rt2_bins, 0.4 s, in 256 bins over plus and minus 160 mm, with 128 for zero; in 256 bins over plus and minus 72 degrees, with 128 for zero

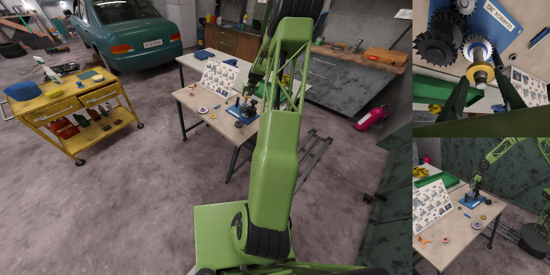R 965 -245 164, 38 -5 -92, 13 99 0, 52. Base. Camera 17 187 793, 65 -7 -76, -11 -99 0

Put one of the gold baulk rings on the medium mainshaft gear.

0 128 128 92 128 128 128 156 128 128 128
